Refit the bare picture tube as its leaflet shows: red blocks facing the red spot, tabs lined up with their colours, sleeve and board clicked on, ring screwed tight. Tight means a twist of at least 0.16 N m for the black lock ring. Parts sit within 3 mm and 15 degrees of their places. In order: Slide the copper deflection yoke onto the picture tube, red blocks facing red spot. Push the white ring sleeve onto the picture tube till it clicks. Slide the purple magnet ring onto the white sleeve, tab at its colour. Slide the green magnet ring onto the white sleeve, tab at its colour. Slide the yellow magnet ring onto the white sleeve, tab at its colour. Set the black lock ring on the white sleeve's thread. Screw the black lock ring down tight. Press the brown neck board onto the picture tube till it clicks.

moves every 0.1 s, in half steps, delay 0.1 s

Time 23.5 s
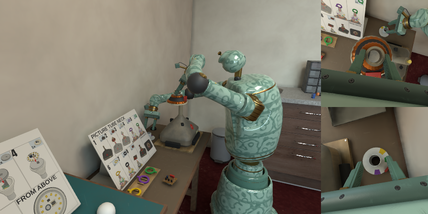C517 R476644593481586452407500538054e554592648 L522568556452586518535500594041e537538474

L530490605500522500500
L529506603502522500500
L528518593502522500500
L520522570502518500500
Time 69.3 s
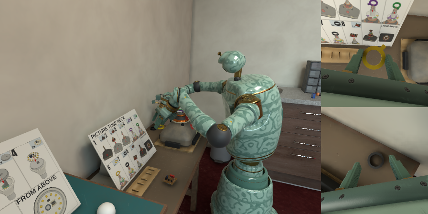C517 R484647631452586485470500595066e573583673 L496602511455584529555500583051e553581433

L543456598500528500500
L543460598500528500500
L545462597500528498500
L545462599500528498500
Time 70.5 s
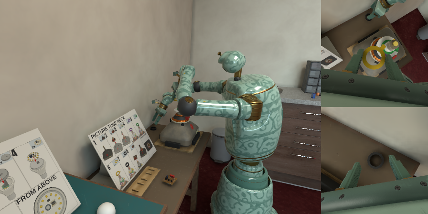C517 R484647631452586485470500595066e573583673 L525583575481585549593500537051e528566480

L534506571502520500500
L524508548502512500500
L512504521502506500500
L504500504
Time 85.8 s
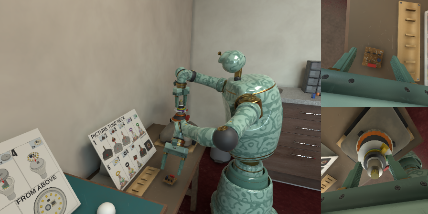C517 R531600588500600500578500562056e556558655 L509646467474586457415500553080e559582429

R502500500500430500500
R502498500500408500500
R502498500500398500500
R502498500498398500500
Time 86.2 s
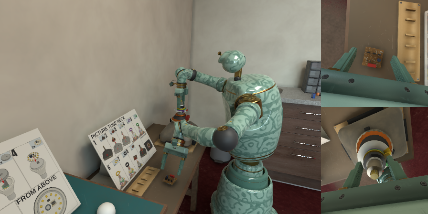C517 R531600588500600500540500592057e557556655 L509646467474586457415500553080e559582429

R500498500498398500500
R500500500500398500500
R502500498500396502500
R502498500500396500500
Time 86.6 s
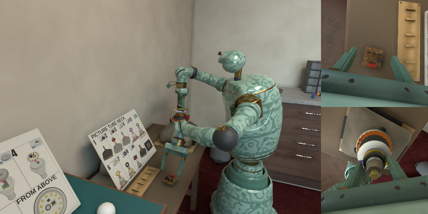C517 R531600588501600500465500594057e558552655 L509646467474586457415500553080e559582429

R502498500500398500500
R500498500498398500500
R500498500498398500500
R502498500500396500500
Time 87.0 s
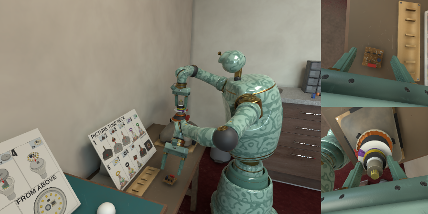C517 R531600588500600500410500543057e559548655 L509646467474586457415500553080e559582429

R502500500500396500500
R502500500500398500500
R500498500500396500500
R500498500500398500500
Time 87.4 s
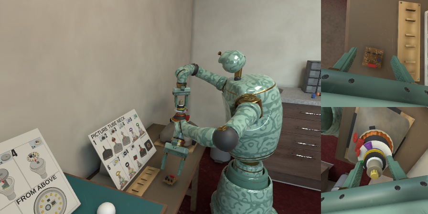C517 R531600588500600501406500467057e560546654 L509646467474586457415500553080e559582429

R502500500498398500500
R502500500498396500500
R502498500500398500500
R500498498500402502500
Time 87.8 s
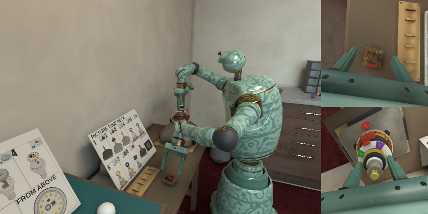C517 R531600588500600500455500411057e561544654 L509646467474586457415500553080e559582429

R500500500500424500500
R502500502500450500500
R502498500500476500500
hold
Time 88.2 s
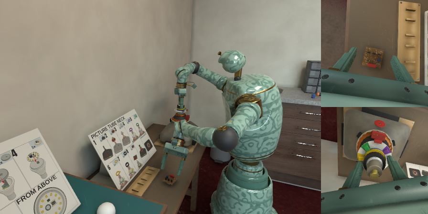C517 R531600588500600500510500401057e561542654 L509646467474586457415500553080e559582429

R500498498500500500500
R500500500500500500497
hold
R502498500500500500497
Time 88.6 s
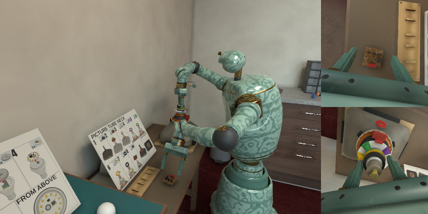C517 R531600588500600500513500401053e561542654 L509646467474586457415500553080e559582429

hold
R502498500500500500497
hold
R500500500500500500497
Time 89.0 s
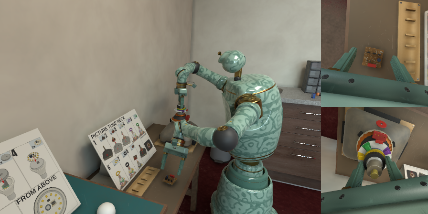C517 R531600588500600500514500401048e561542654 L509646467474586457415500553080e559582429

hold
R500500498500500500497
R500500498500500500497
R502500500500500500497
R502500500500500502497
R502500500500500500497
R500500498500504500497
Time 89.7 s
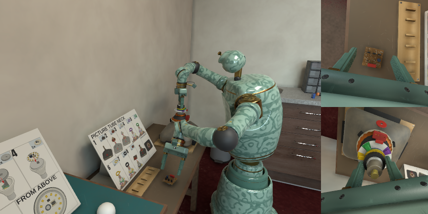C517 R531600588499600500514500401047e561542654 L509646467474586457415500553080e559582429

R500500498500522500497
R500500498500544500497
R500500500500572500497
R502500500500594500497
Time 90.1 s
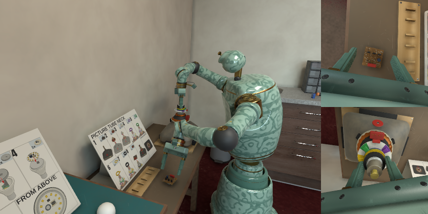C517 R531600588500600500491500400047e561542654 L509646467474586457415500553080e559582429

R502500500500604500497
R502500500500604500497
R502500500500604500497
R502500500500606500497
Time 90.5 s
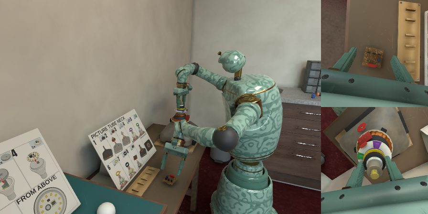C517 R531600588500600500424500434047e561544654 L509646467474586457415500553080e559582429

R502500500500604500497
R502500500500604498497
R502500500500606498497
R502500500500606500500
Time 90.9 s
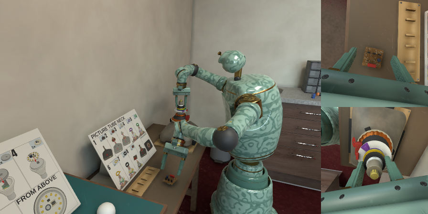C517 R531600588500600500400500507047e560547655 L509646467474586457415500553080e559582429

R502500500500604500500
R502500500500602498497
R502500500500604498497
R502500500500604500500
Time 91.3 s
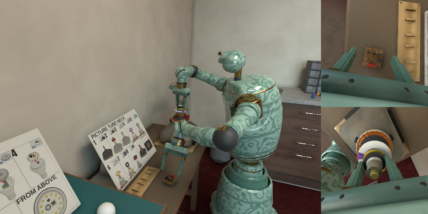C517 R531600588500600500433500575047e559550655 L509646467474586457415500553080e559582429

R502500500500606500497
R502500500500606500497
R502500500500604500497
R502500500500604500497
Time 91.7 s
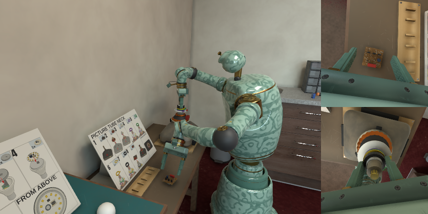C517 R531600588500600500506500600047e558553655 L509646467474586457415500553080e559582429

R502500498500604500497
R502500498500604500497
R502500498500604500497
R502500500500606500497
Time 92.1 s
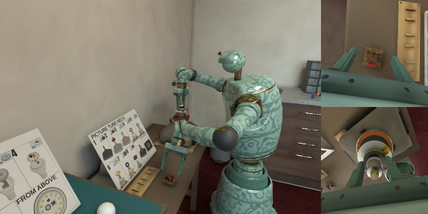C517 R531600588500600500574500567047e557557655 L509646467474586457415500553080e559582429

R502500500500604500497
R502500500500602500497
R500500498500604500497
R500500498500604500497
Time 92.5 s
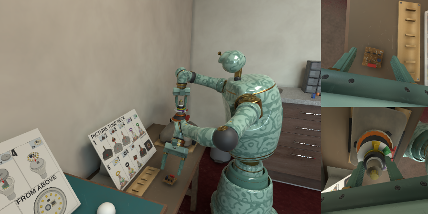C517 R531600588500600500600500496047e556561655 L509646467474586457415500553080e559582429

R500500500498604500497
R500500500498602500497
R500500500500584500500e493526493
R500500500500560500508
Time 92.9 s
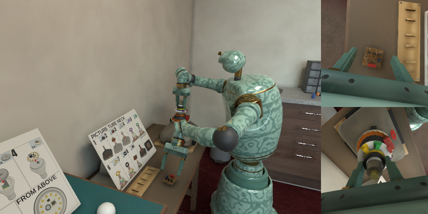C517 R531600588500600500570500429047e555565654 L510646467474586457415500553080e559582429

R500500500500532500500
R502500498500510500500
hold
hold
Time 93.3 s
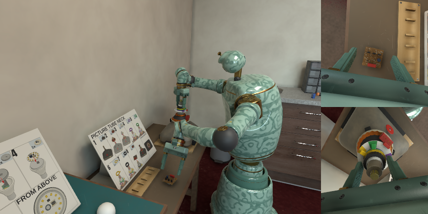C517 R531600588500600500554500416055e554568653 L509646467474586457415500553080e559582429

hold
R500498500500476500500
R500498500500450500500
R502498500500424500500
R502498500500402500500
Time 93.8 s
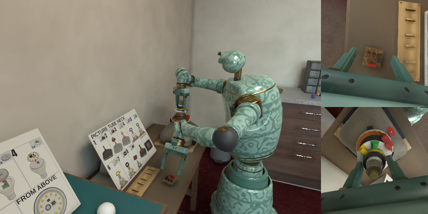C517 R531600588500600500568500427055e554567653 L509646467474586457415500553080e559582429

R502498500498392500500
R502500500498392500500
R502500500500392502500
R500498500500392502500
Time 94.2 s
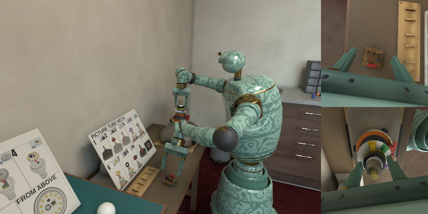C517 R531600588500600500600500494055e555562655 L509646467474586457415500553080e559582429

R500498500500390500500
R502498500500392500500
R502498500500392500500
R502498500500392500500
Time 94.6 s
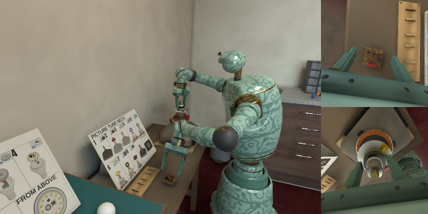C517 R531600588500600500573500569055e557557655 L509646467474586457415500553080e559582429

R502500500500392500500
R500500500500392500500
R500498500498392500500
R502498500498390500500
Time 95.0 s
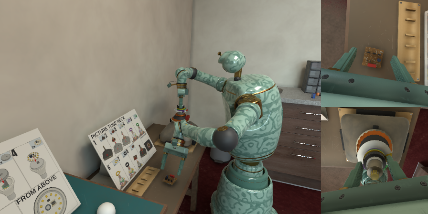C517 R531600588500600500501500600055e558553655 L509646467474586457415500553080e559582429

R502498502500390500500
R502500500500390500500
R500498500500392502500
R500498500498390500500
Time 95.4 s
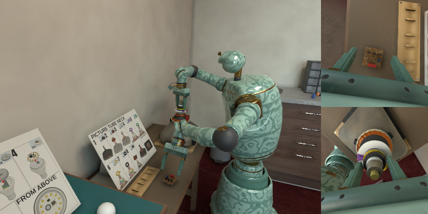C517 R531600588501600500427500569055e559549655 L509646467474586457415500553080e559582429

R502498500498390500500
R502500500500392500500
R500500500500390500500
R500498500500392500500
